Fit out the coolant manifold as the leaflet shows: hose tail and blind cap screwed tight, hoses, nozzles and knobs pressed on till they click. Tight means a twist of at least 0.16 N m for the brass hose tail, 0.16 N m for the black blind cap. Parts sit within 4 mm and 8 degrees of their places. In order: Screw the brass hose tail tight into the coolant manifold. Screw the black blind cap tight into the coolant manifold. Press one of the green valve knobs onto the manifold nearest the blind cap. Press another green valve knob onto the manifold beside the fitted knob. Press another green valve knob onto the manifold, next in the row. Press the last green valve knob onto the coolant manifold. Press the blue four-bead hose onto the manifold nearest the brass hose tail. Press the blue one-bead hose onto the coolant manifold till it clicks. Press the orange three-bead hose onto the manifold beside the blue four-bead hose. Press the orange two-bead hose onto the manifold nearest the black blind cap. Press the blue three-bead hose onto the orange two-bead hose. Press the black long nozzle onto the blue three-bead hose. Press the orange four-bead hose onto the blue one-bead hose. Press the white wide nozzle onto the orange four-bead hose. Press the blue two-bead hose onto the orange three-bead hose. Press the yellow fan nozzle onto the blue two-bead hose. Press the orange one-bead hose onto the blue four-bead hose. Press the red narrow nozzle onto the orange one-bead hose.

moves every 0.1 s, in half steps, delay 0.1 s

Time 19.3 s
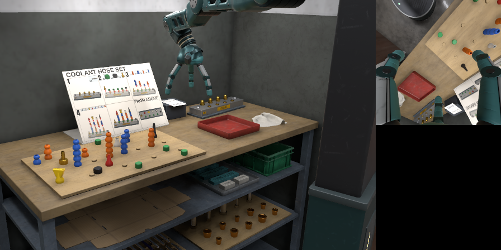C518 R501580594500600500418500557148t500416653i573542653m427542653e512503547

hold
B504500500
B514500498
B529500497
B543500495
B554500494
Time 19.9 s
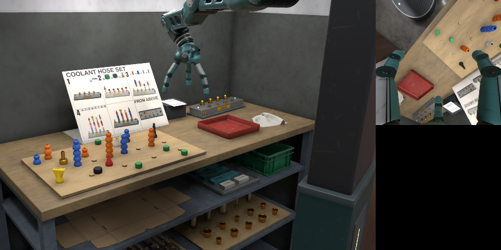C518 R497580598499600500418499558148t500416653i573542653m427542653e508503550

B561500493
B564500493
B562499492
B557499492
B549500495
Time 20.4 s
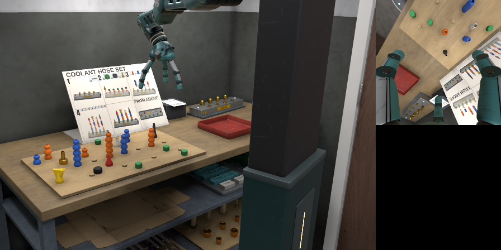C518 R474581619500600500420500560148t500416653i573542653m427542653e486503569

B537500498
B523500498
hold
hold
hold
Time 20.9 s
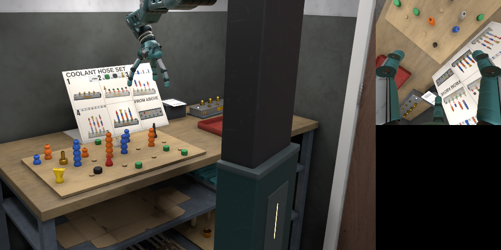C518 R463581628500600500421501561148t500416653i573542653m427542653e473503580

hold
hold
hold
R489510503499494501500t500504500i497498500m503498500
R486516501500488506500t500509500i492495500m508495500
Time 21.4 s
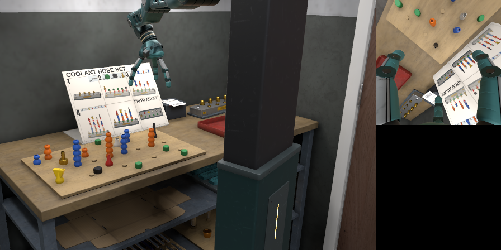C518 R464581628500600500420500560148t500416653i573542653m427542653e474503580

R476524500502478510500t500512500i490494500m510494500
R463526505504470514500t500510500i491495500m509495500
R456534504504464514500t500507500i491495500m509495500e488562484
R456532504502462513500t500505500i491495500m509495500e492572479
R459532498502462513500t500505500i491495500m509495500e490570478
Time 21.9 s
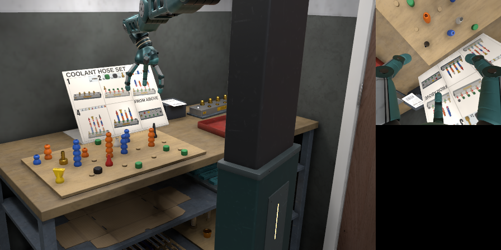C518 R456587628490600500408491539120t500431653i559534653m441534653e472511577

R463528496502464513500t500506500i491495500m509495500
R468526490503464511500t500507500i490494500m510494500
R471524487505462510500t500508500i490494500m510494500
R471524485505462507500t500508500i490494500m510494500
R472522483503462505500t500508500i490494500m510494500
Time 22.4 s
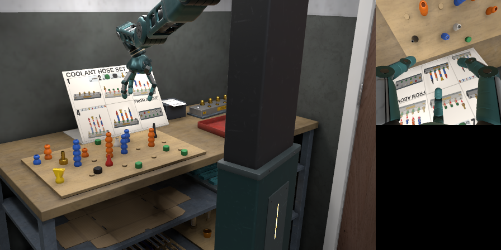C518 R447594626481598497402481506092t500441653i545526653m455526653e470527571

R475522480503462505500t500508500i490494500m510494500
R480520480503462505500t500508500i489494500m511494500
R486518477504462504500t500510500i489494500m511494500
R487518472506460503500t500512500i490494500m510494500
R490516469504460501500t500512500i495497500m505497500
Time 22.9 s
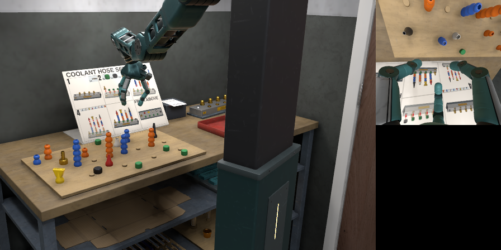C518 R441600621479598493407478472060t500454653i530517653m470517653e470539563

R493514469506462500500t500513500i497498500m503498500
R495512469506462500500t500503499i495497498m505497498
R498512469505462497500t500511496i484491493m516491493
R504510469507462495500t500505500i500500499m500500499
R505508467507462495500t500507498i495497498m505497498
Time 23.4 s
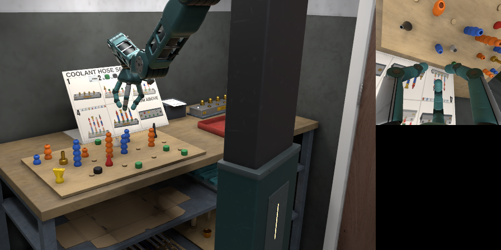C518 R440603613483598491422481441031t500469651i518510649m482510649e471552553

R509506465507462495500t500512496i490494495m510494495
R512504465507464493500t500499501i505503502m495503502
R515502465508464491500
R515498465508464491500
R521496465509464490500
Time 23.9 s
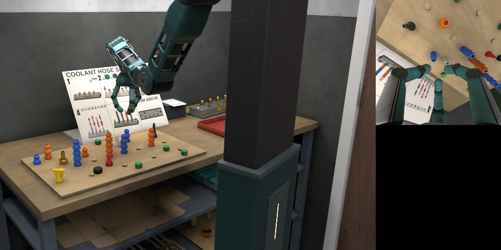C518 R443604604492599494445490417035t500472652i521512651m479512651e475562542

R522494466509466490500
R518496473508472491500
R513496482505482494500
R508498491503492497500
hold
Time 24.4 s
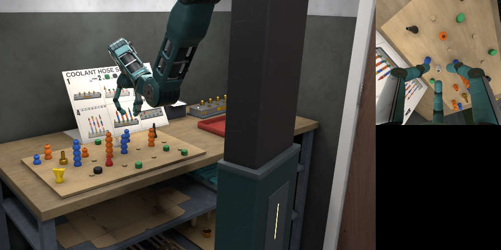C518 R448603597500600500466500406040t500471652i524514652m476514652e480569533

hold
R476500481
R452500460500502500500
R430500440
R418500429500504500500
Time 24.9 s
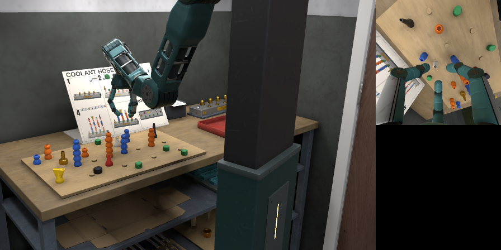C518 R442603592500600500466500406040t500471652i524514652m476514652e478569531

R414500425500506500500
R414500425
R414500425497504500500
R414498425497504500500
R414498425499506501500
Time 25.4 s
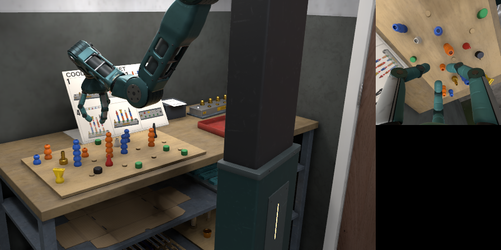C518 R420603573501600500462500407040t500471652i524514652m476514652e468567524

R414500425
R414504425500504500500
R418514429500504500500
R439546448499504501500
R464576471
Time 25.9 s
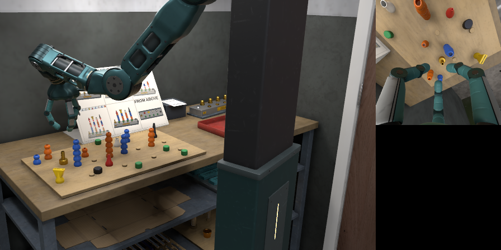C518 R398605554501600500458501409040t500471652i524514652m476514652e453559518

R487580488
R497560497
R501532501
R503512500
hold
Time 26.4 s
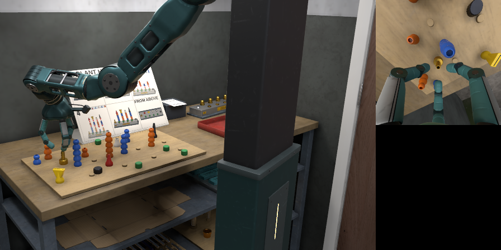C518 R395620551500600500458500409040t500471652i524514652m476514652e451558517

hold
hold
R504520501
R507540501
R507552501
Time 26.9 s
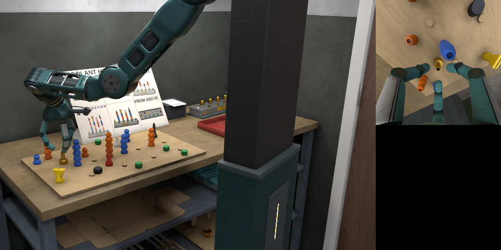C518 R396622551500600499458500409040t500471652i524514652m476514652e451558517

R503550500
R500542500
R500530500
R500516500
R500506500
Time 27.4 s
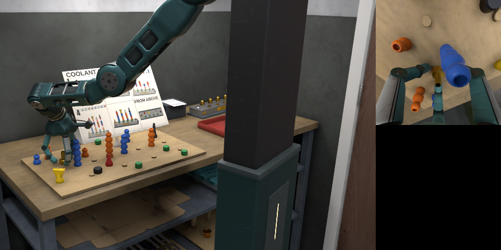C518 R397633551500600499458500409040t500471652i524514652m476514652e450557517

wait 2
Rt500503500i499499500m501499500
R500500500501500499500t500505500i497498500m503498500
hold
R500500500500500500500t500505500i497498500m503498500
Rt500505500i497498500m503498500
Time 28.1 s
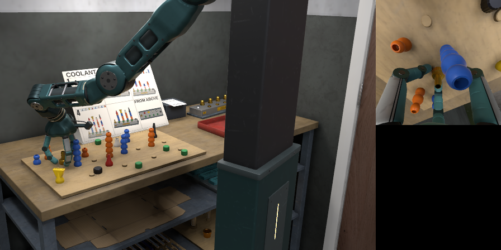C518 R396633551501600500458500409034t500475652i522513652m478513652e449556517

Rt500505500i497498500m503498500
Rt500505500i497498500m503498500
Rt500501500i497498500m503498500
Rt500499500i497498500m499500500
R499496499t500502500i499500500m501499500
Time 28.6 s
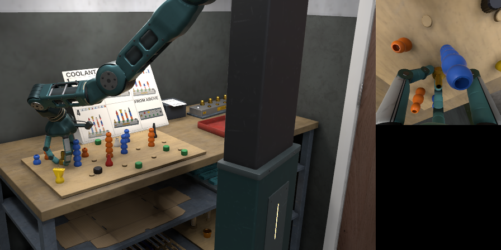C518 R397633551500600500458500409025t500480653i518511652m481511652e449556517

R500470500t500513494i487493493m514492493
R500438500t500521489i477487485m524486485
R504408501t500518491i479488487m522487487
R510392504t500519490i477487485m524486485
R528392514t500521489i474485483m527485483
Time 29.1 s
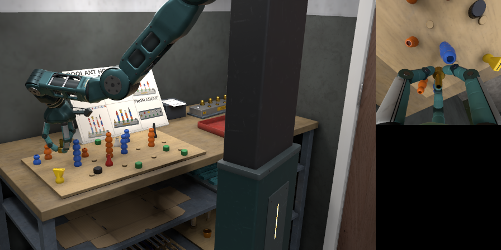C518 R397619551500600500458500409021t500483652i517510651m482510652e452559516

R550402526t500524486i471484479m530483479
R573426538500504500500t500526484i469482477m532482476
R592452547501508501500m532482476
R603476552501508501500m532482476
R605490554501506499500
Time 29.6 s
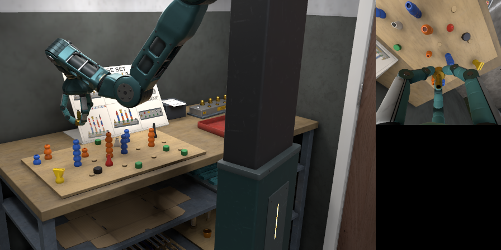C518 R413600560498600501455500411020t500483651i516509651m483510651e461565519

R604498555500506497500
R604500555498506496500
R604500555498506496500
R604500555500506497500
R602502554501508499500
